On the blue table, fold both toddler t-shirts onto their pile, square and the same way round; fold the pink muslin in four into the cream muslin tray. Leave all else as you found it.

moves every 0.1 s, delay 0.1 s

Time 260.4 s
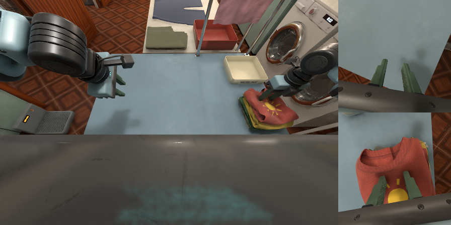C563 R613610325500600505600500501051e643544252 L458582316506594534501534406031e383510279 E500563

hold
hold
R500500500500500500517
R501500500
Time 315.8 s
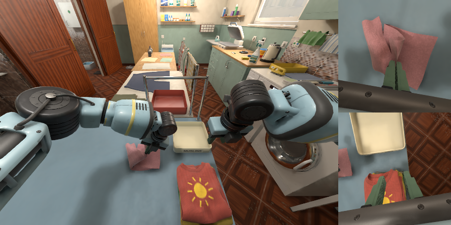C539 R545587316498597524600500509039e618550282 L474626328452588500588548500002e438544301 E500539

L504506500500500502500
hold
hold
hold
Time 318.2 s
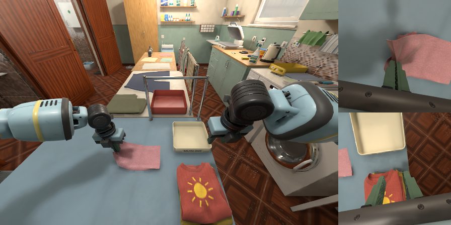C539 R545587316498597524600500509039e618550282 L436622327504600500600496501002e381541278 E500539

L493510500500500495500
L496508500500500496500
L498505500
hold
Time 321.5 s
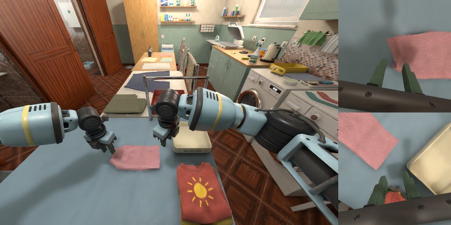C539 R497605329495599509552495585033e571556301 L426623328500600500598500479034e377542275 E500539

R489509506501492499500 L500498502501519501500e501496501
R490509505501493499497 L500498502501520501497
R490509505500493499497 L501498503502519501500
R490508505500492499500 L500498504502519501500
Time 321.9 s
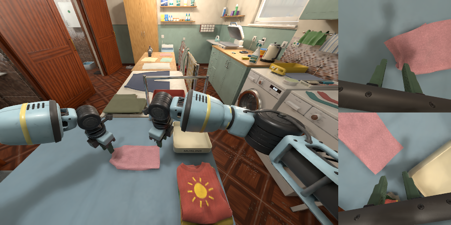C539 R492608331497600509541493591030e566557301 L426622328499600502588502453031e378541275 E500539

R491509505501492499500 L500499504501519501500
R491509505501493499500 L500499504501519501500
R491508505500493499500 L500499504501519502500
R492508505500492499500 L500499504502519502500e501498501
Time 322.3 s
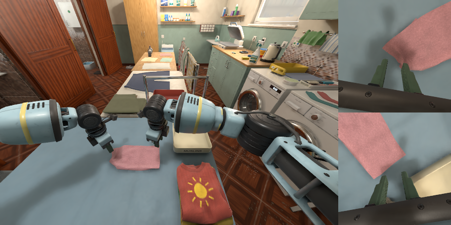C539 R488612333497600509531492595030e561558301 L426621330498600504571504430031e378541275 E500539

R493508505501492499500e489498499 L501499504502520501500e501496502
R493508505501493498500 L501498505501520501500
R493506505501493499500 L501498506501519501500
R495509504500492499500 L500501505501519501500
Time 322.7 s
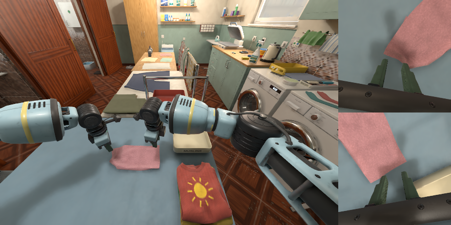C539 R485616335499600510520491598030e556559300 L426621332498600507548507413031e379541276 E500539

R495506504500492499500 L501500506502519501500
R496506504501492499500 L501499506502519501500
R497506504501492499500 L501499506501519501500
R498506504500493498500 L501500506501519501500
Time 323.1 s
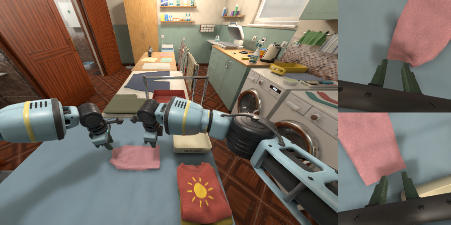C539 R483619337499599510509490599030e554559300 L427621334499600509525509404031e379541276 E500539

R498505503500494499500 L501500506501515501500
R499504502500496499500 L501500504501511501500e502497502
L501500502
L500500500500502500500
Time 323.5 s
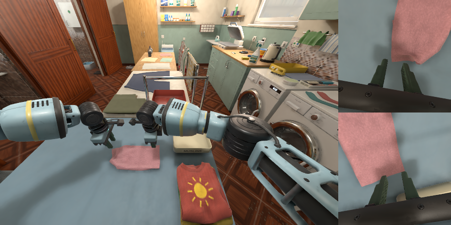C539 R483621338500599510500490599030e551560299 L427621337500599511501511401031e380540277 E500539

L500499500
hold
R500501500 L500501500
R500504500499499500500 L501505499499497500500
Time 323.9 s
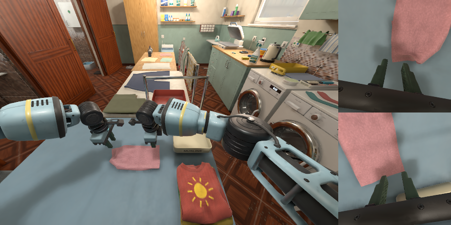C539 R482620338500599510500490599030e551560299 L427621337500599510500510401031e379540277 E500539

R500509500498499500500 L502509497498494500500
R500515500496499500500 L503514495496491500500
R499518501495499500500 L503518494495489499500
R499518502495499500500 L503518495494488499500
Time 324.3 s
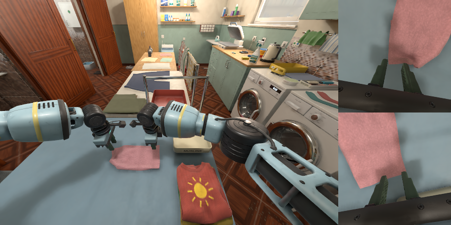C539 R482625338500600506498494600030e550562299 L428625335499600506510506401031e381542278 E500539

R499516501495500500500 L502517496494489499500
R500515500497500500500 L502515499497493500500
R501514500 L501515499
R500513500 L501513499500500500500
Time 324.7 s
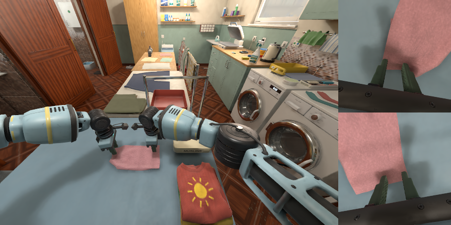C539 R482633339500600500498500600030e546567297 L429633334500600500523500403031e384547281 E500539

R499511500 L500512499e503503502
R499509500 L500509501
R501506501 L500506501
R501503500 L500504499
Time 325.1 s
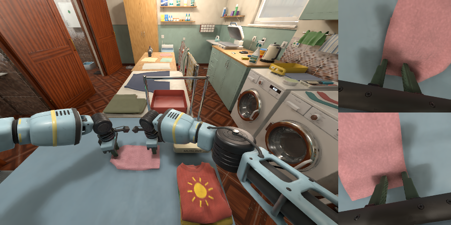C539 R482637339500600501498499600030e545569296 L429637334500600500523500403031e385548282 E500539

hold
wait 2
R501503500500500500495 L500504499500500500495
hold
hold
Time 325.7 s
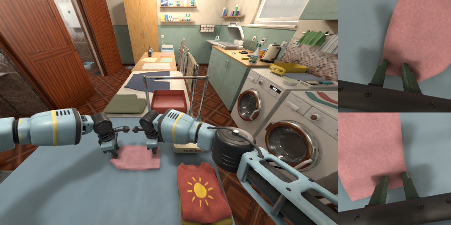C539 R482637339500600500498500600026e545569296 L429637334500600500523500403026e385548282 E500539

hold
R501503501500500500496 L499504500500500500495
hold
R501503501500500500495 L499504500500500500495
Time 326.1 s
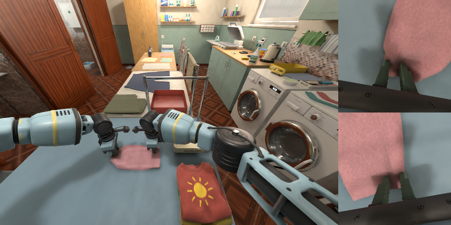C539 R482637339500600500498500600022e545569297 L429637334500600500523500403021e385548282 E500539

hold
R500503501500500500495 L499504500500500500495
hold
hold
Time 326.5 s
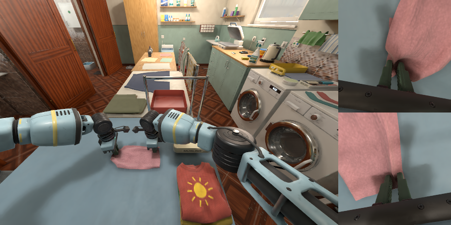C539 R482637339500600501497499600013e545569297 L429637334500600500523500403012e385548282 E500539

R501503501500500500494 L499504500500500500494
R501503501500500500494 L499504500500500500494
R501503500
hold
hold
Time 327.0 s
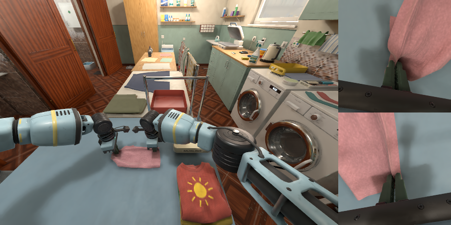C539 R482637339500600501497499600005e545569296 L429637334500600500523500403003e385548282 E500539

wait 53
R501503500499500500497
hold
R500503500500501499508 L499504499500500500507
hold
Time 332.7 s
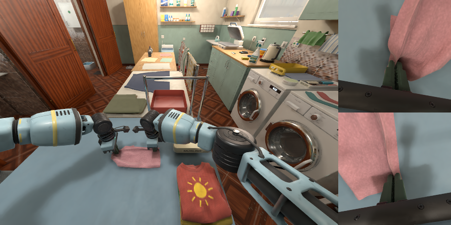C539 R482637339500600500498500600009e545569296 L429637334500600501523501403010e384548282 E500539

hold
hold
R501502500499500500507 L499504499499500500508
L499503499
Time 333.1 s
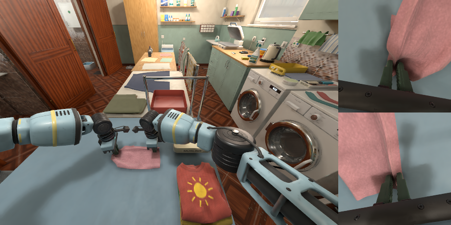C539 R482637339500600500498500600018e544569296 L429637335500600500523500403018e385548282 E500539

R500502500500500500500
hold
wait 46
R500502500500500500507 L500503499500500500507
hold
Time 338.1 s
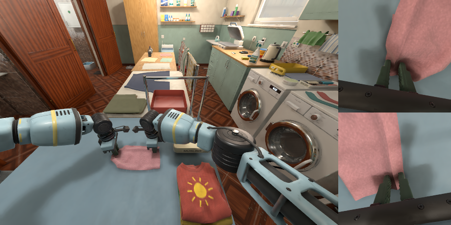C539 R482637339500600500498500600018e544569296 L429637334500600500523500403019e385548282 E500539

hold
hold
R501502500500500500507 L499502499500501500507
R501501500
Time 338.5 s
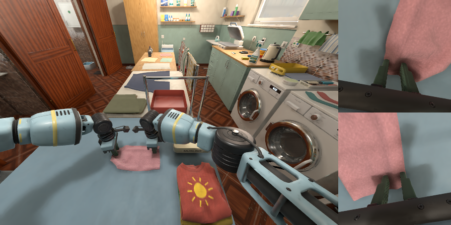C539 R482637339500600500498500600030e545569296 L429637334500600500523500403031e385548282 E500539

R501498499500501500500 L499499499500502500500
R501492498500503500500 L500493499500503500500
R501484498500504500500 L500485500500505500500
R500478497500504500500e507486505 L500478501500506500500
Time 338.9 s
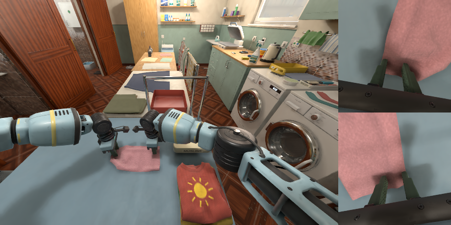C539 R483634338500600500501500600031e547568297 L429635334500600500519500402032e384547281 E500539

R500477495500504500503 L501476501500506500503
R501478494500505499500 L501477501500506500500
R502481493500507500500 L502481502500508500500
R502486491500510501500 L503486503499512500500e502492501
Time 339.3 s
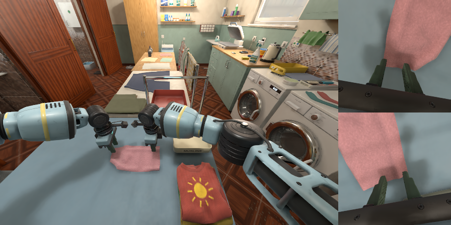C539 R483626337500600500506500600034e549563299 L429626334500600500511500401035e383544280 E500539

R502491489500514501500 L504490505499516499500e504493503
R502493486500516501500 L506491507500518499500
R503494482501517501503 L508492509500519498500
R504493480501517502500 L510491511500519498503
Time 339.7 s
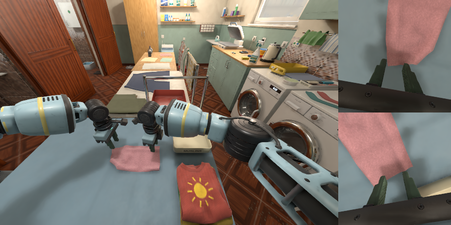C539 R484620331498600501528499596037e556562300 L432620337502600499486500401035e385541282 E500539

R505494479501517502500 L511493511499519499500
R504495479500517501500 L513494512499519499500
R503496480500517501500 L514496512499519498500
R503497482500517501500e510500500 L513497511500519498500
